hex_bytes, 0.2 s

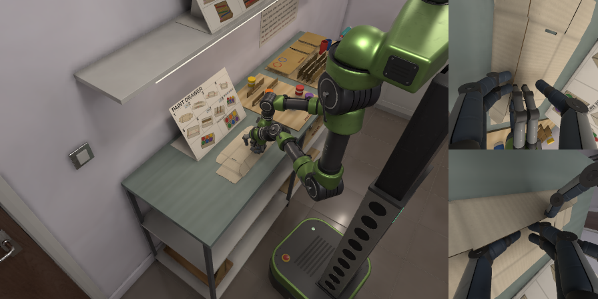R 137 1179 1118, -39 77 -51, -45 -64 -62, 11, tips 0 -13 143, 12 15 147, -12 15 147. L 115 1145 1069, -19 94 30, -85 -31 43, 38, tips 0 29 145, 12 -27 146, -12 -24 146. Base. Camera 2062, -1 74 68, 100 2 0

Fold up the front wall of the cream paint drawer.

8008008008008008009DE8008008008008008008008008007E68CD78496A7FA81FBA38008008008007F1803800800800800800800
